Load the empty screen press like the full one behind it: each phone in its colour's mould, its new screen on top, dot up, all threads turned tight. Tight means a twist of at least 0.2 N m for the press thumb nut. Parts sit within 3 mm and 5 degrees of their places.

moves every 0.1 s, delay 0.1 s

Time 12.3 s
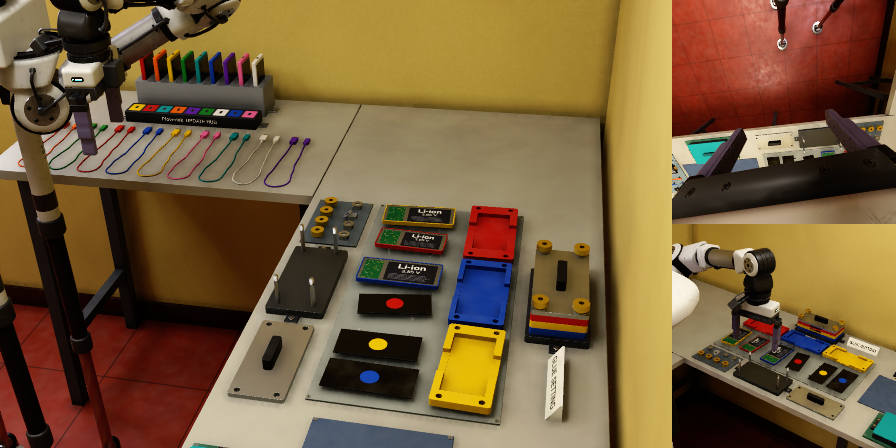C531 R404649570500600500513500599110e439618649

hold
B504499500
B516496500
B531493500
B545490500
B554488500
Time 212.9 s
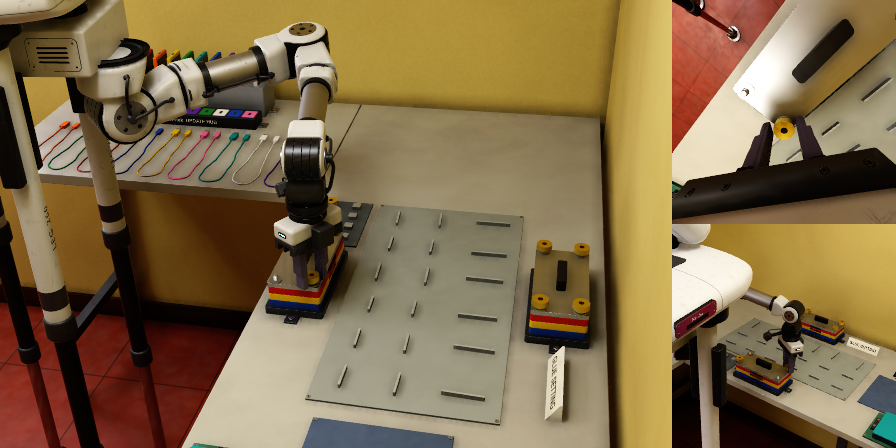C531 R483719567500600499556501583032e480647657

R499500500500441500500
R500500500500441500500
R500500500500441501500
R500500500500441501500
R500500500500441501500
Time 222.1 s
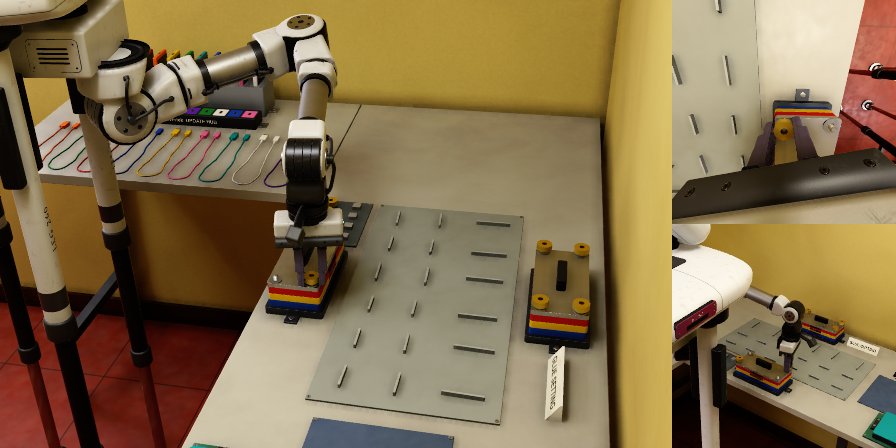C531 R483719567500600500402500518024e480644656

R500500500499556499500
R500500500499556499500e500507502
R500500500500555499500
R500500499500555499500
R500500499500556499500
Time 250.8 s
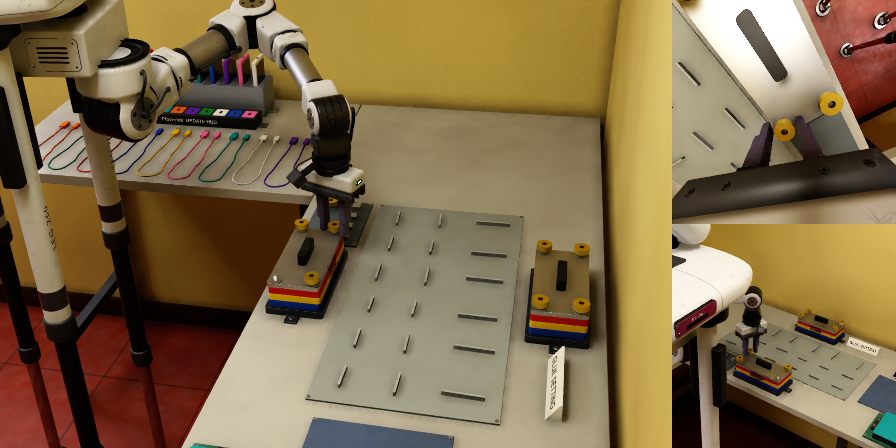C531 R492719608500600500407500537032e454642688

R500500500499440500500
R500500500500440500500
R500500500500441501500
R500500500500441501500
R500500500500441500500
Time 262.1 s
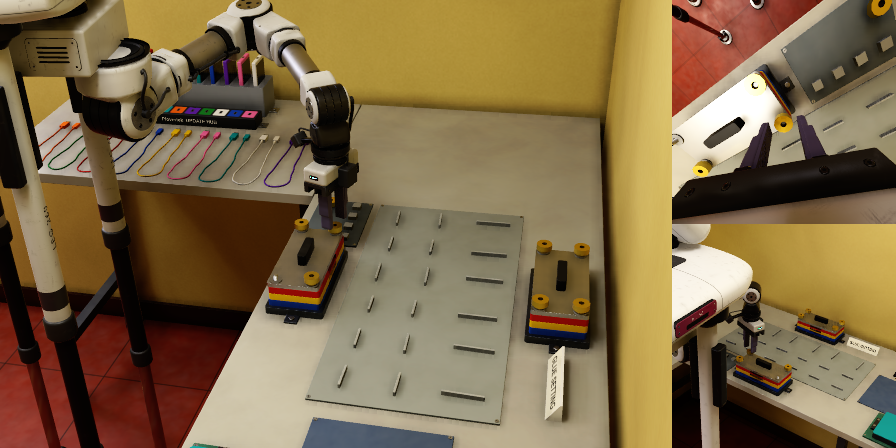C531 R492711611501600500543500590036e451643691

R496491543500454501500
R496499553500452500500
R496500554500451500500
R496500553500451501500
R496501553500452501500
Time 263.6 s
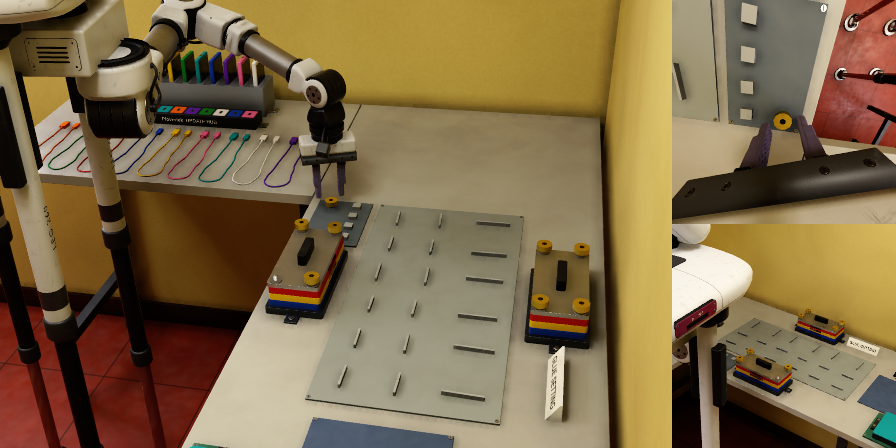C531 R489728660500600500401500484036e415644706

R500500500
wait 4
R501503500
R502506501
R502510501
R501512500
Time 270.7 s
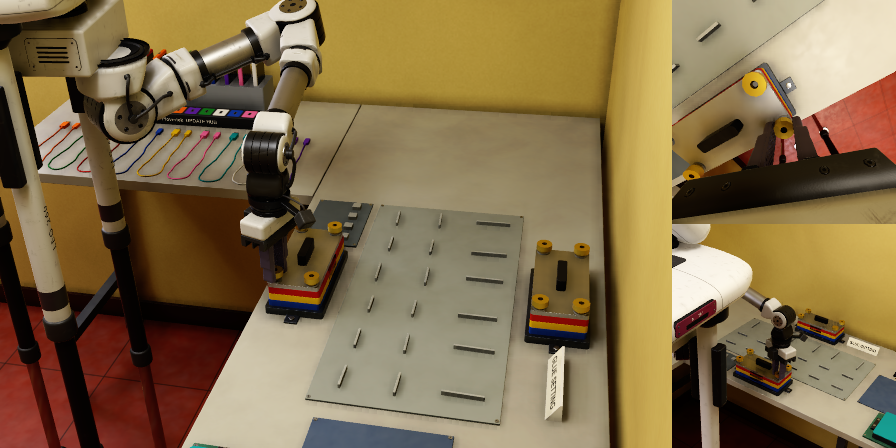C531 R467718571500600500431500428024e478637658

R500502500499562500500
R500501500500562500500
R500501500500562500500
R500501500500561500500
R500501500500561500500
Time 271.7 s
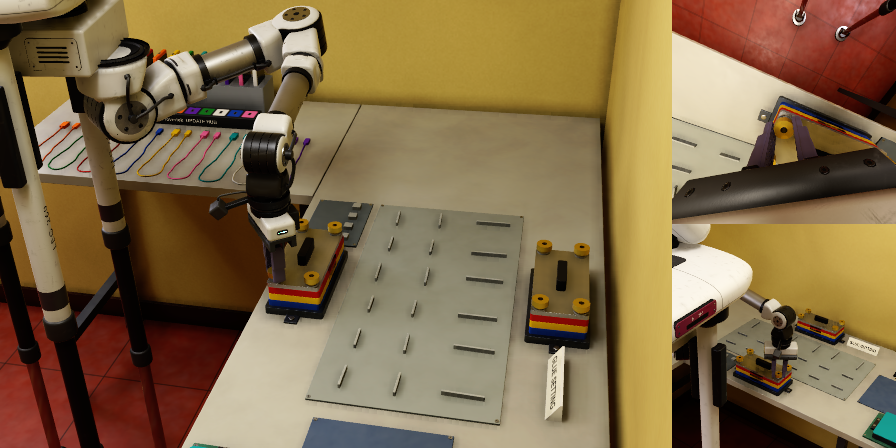C531 R467718571500600500481500598024e478641659

R499501500500562500500e501510502
R500501500500561500500
R500501500500561500500
R500501500500562500500
R500501500500562500500
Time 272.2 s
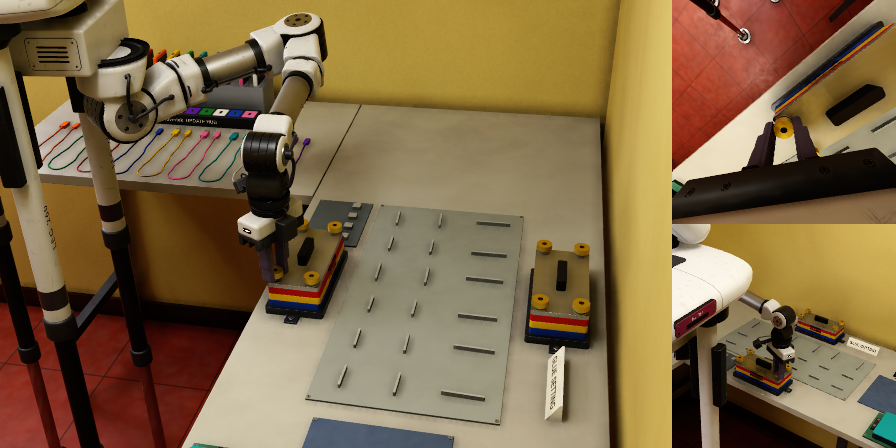C531 R467718570500600500579500561024e478644659

R500501500500557500500
R500501500500537500500
hold
hold
hold
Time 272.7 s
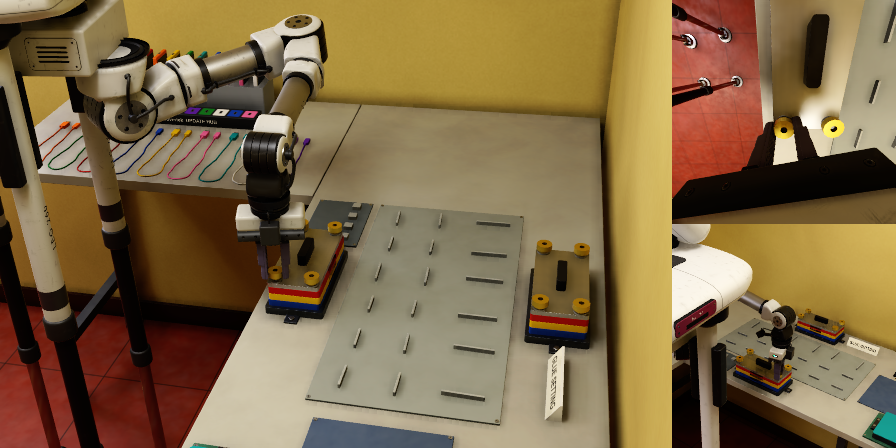C531 R467718570500600500600500500024e478645659

R500501500500500500510
R500501500500500500508
hold
hold
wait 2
R500500500500487500500
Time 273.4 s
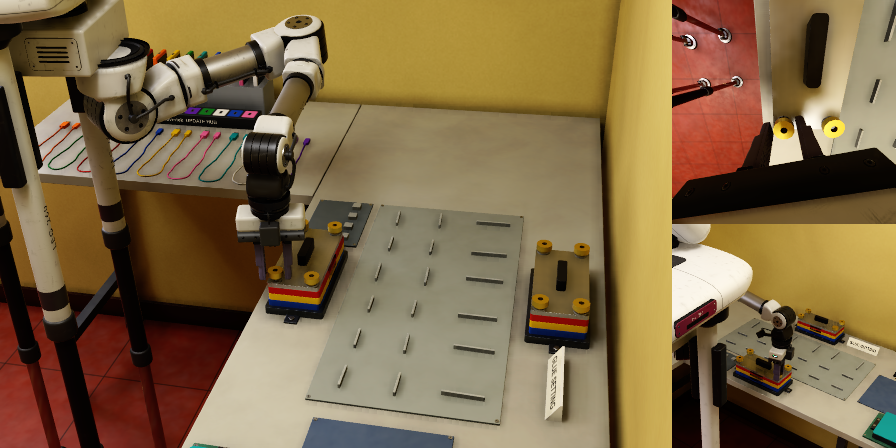C531 R467718570500600500600500500032e478645659

R500500500500465500500
R500500500500448500500
R500500500500442500500
R500500500500441500500
R499500500500441500500
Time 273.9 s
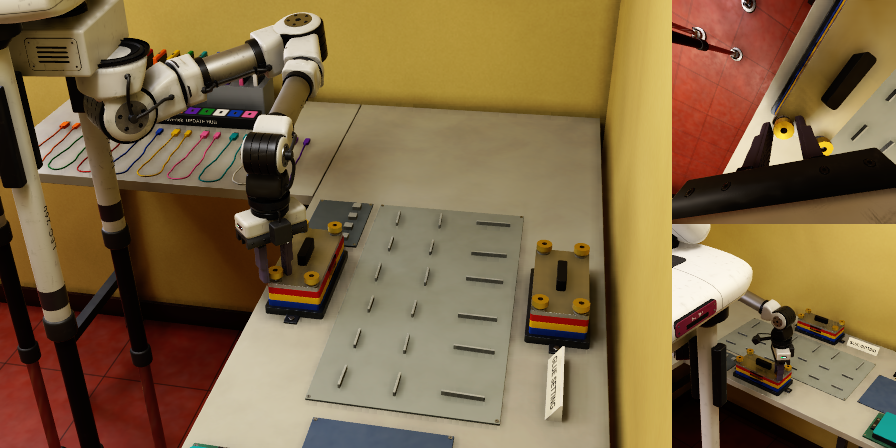C531 R467718571500600500574500567032e478643659

R499500500500441500500
R500500500500441500500e500500500
R501500500500440500500
R500500500500440501500
R500500500500441500500
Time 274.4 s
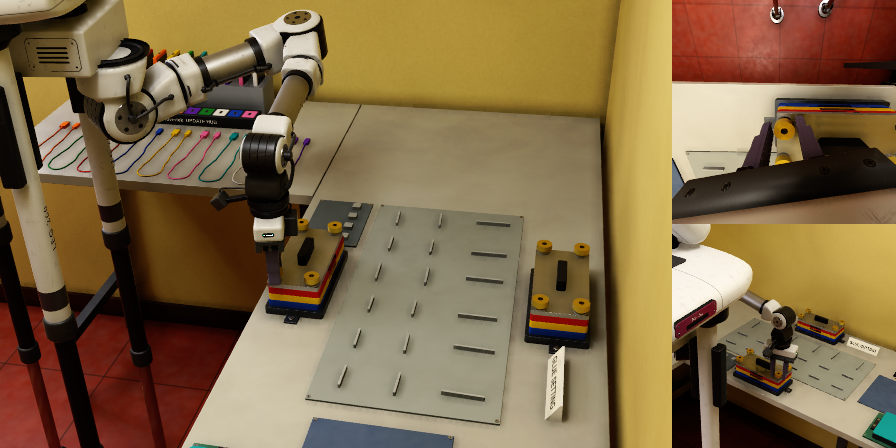C531 R467718570501600500477500597032e478642658

R500500500500441500500
R500500500500441500500
R500500500500441500500
R500500500500441500500
R500500500500441500500
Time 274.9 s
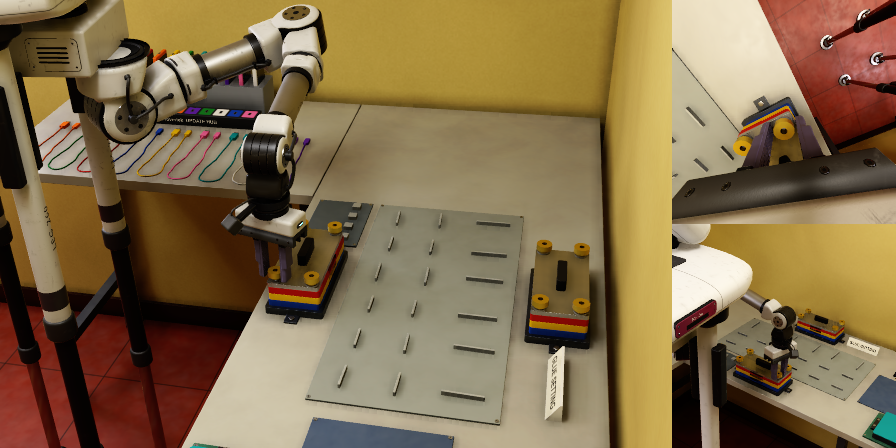C531 R467718570500600500404500528032e478639658

R500500500500441500500e500500501
R500500500500441500500
R500500500500441500500
R500501500500441500500
R500500500500441500500
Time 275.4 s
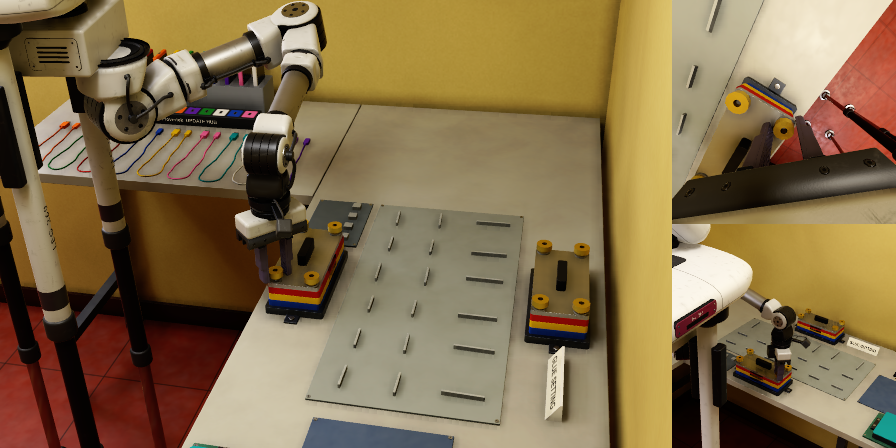C531 R467718570500600500428500430032e478637658

R500500500500441500500
R500500500500441500500
R499500500500441500500
R500500500500441500500
R500500500500441500500
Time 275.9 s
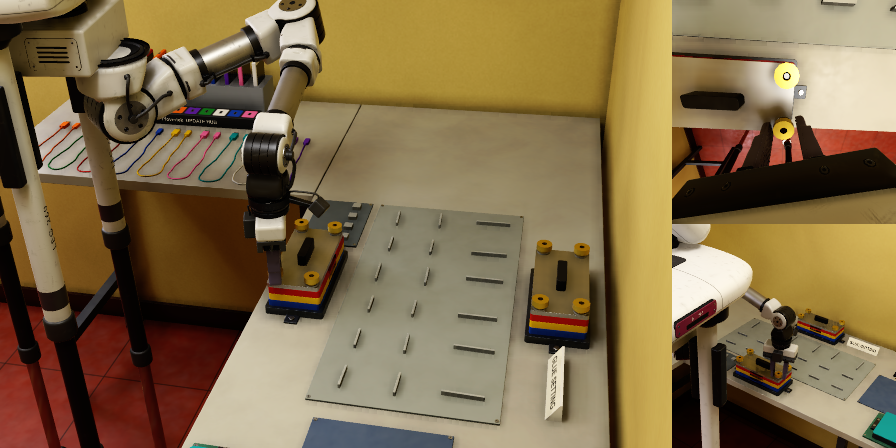C531 R467718570500600500526500403032e477633657

R500500500500454500468
R500500500500476500500
R500500500
hold
hold
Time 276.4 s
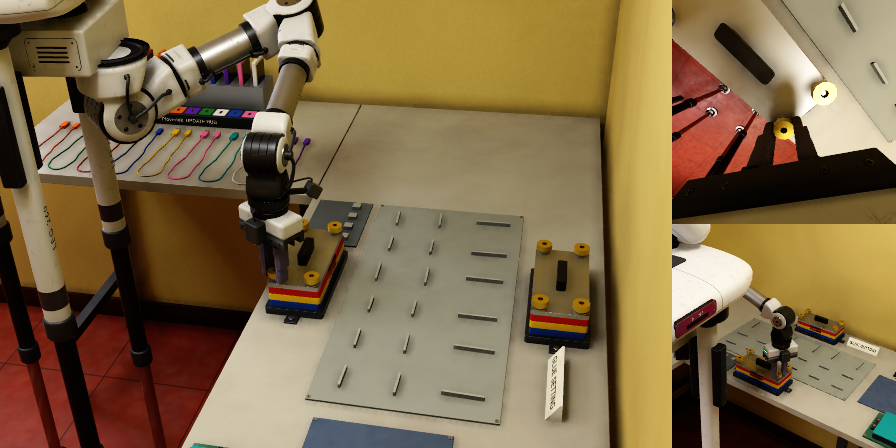C531 R467718570500600499571499430025e477632656

hold
R500500500500513500500
R500500500500535500500
R500500500500552500500
R500500500500558500500
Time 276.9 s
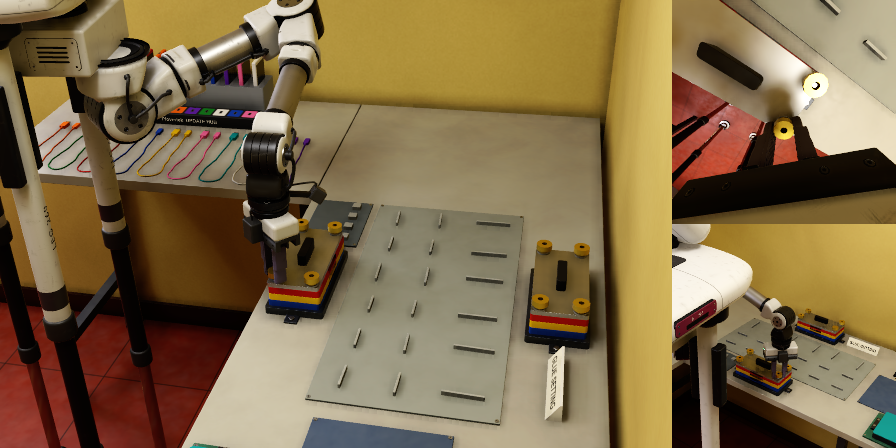C531 R467718570500600500536500407024e477633657

R500500500500559500500
R500500500500560500500e502511503
R500500500500560500500
R500500500500559500500
R500500500500559500500
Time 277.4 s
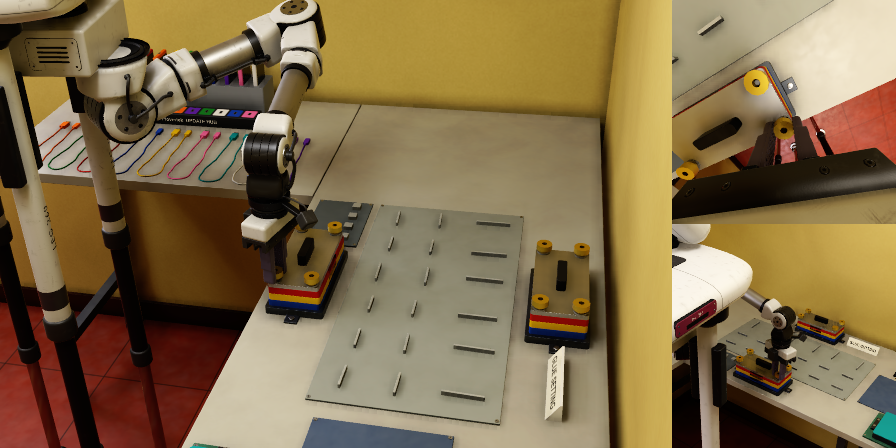C531 R467718571500600500436500423024e478637658

R500500500499560500500
R500500499499560500500
R500500499500559500500
R500500499500559500500
R500500499499560500500
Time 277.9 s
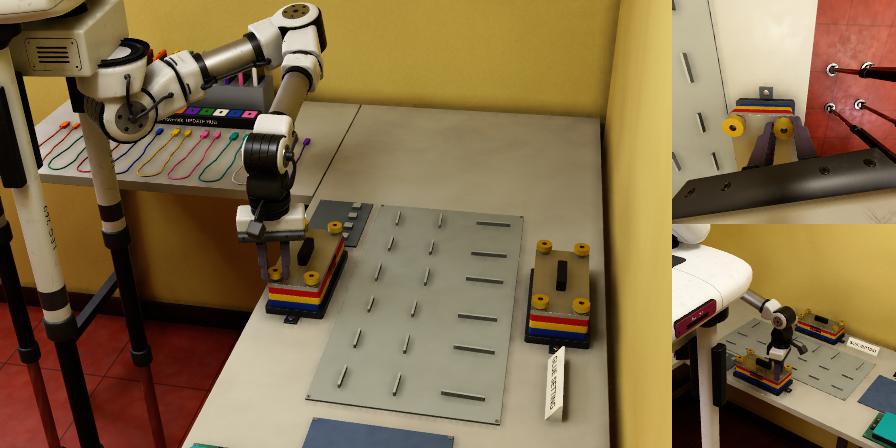C531 R467718571500600501402500519024e478640658

R500500499499560500500
R499500499499559500500
R499500499500559500500
R499500499500560500500
R499500499499560500500
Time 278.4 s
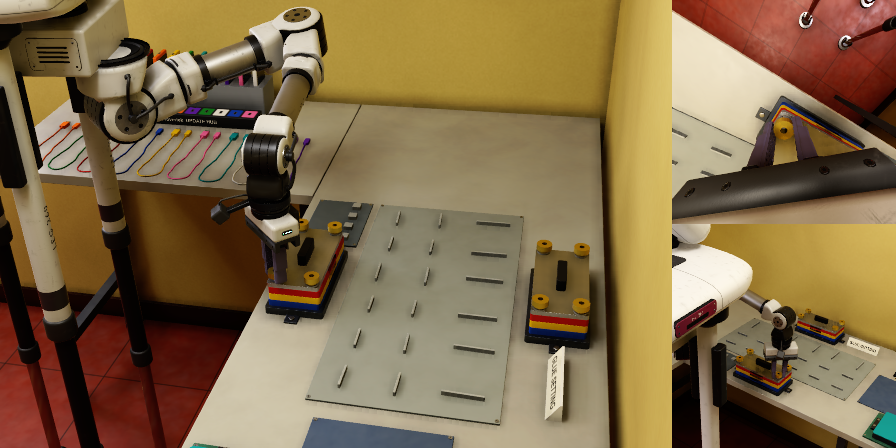C531 R467718571500600501469500595024e478641658

R499500500499559500500
R499500500499559500500
R499500500500560500500e500506502
R499500500500560500500
R499500500500559500500
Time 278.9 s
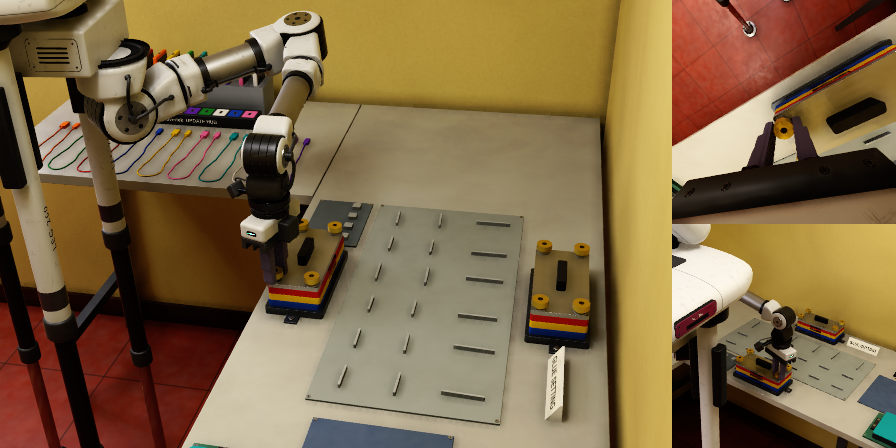C531 R467718570500600500568500573024e478644659

R499500500500559500500
R499500500500560500500
R499500500500547500510
R500500500500524500508
hold
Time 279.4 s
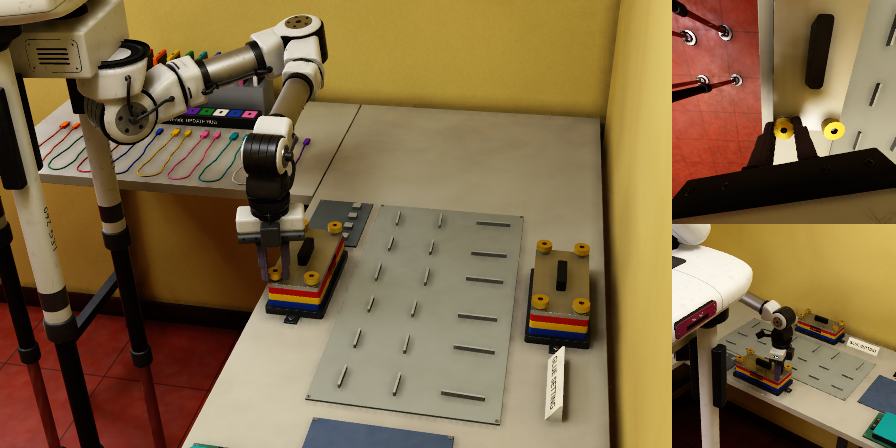C531 R467718570500600500600500498024e478645659

hold
hold
hold
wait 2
R500500500500477500500
R500500500500453500500
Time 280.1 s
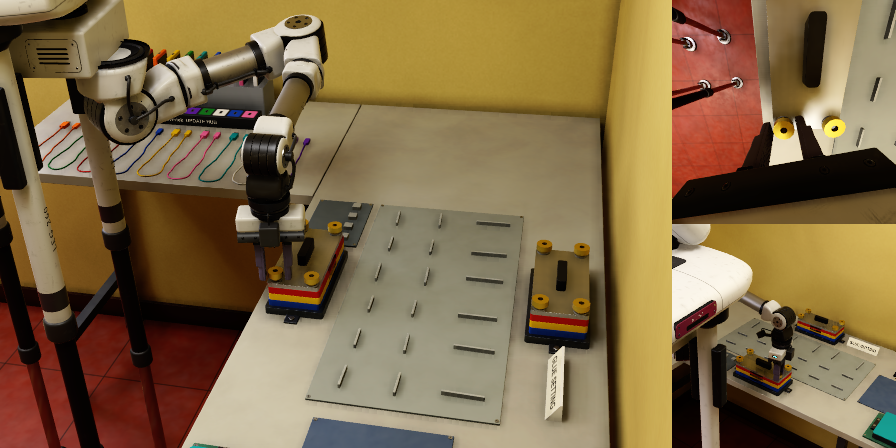C531 R467718570500600500600500500032e478645659

R499500500500442500500
R499500500500441500500e500499501
R500500500500441500500
R501500500500441500500
R500500500500441500500
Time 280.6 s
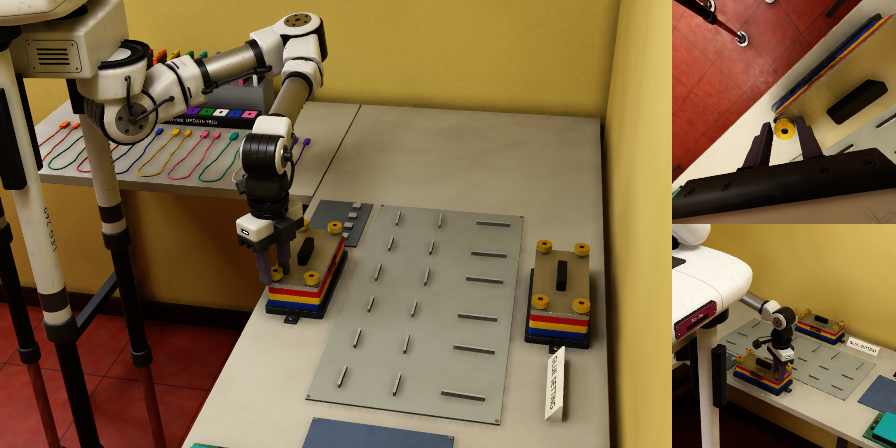C531 R467718570501600500551500586032e478643659

R500500500500441500500
R500500500500441500500
R500500500500441500500e501501501
R500500500499441500500
R500500500499441500500
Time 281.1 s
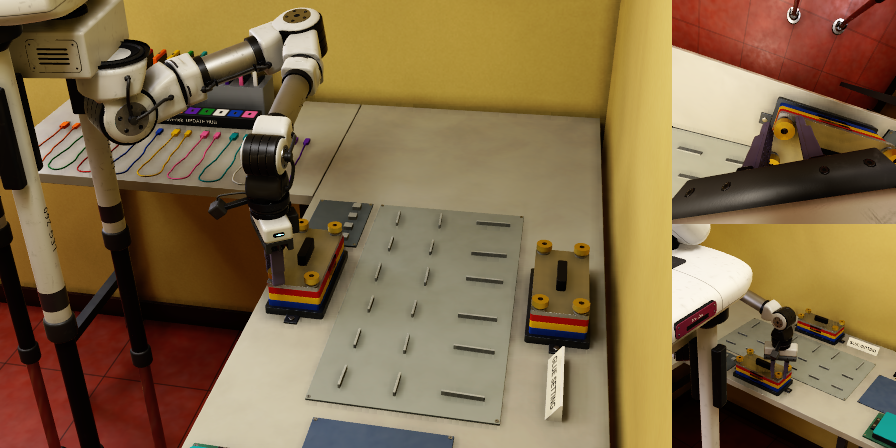C531 R467718570500600500450500587032e478642658

R500500501500441501500
R500500500500441501500
R500500500500441500500
R500500500500441500500
R500500500500441500500
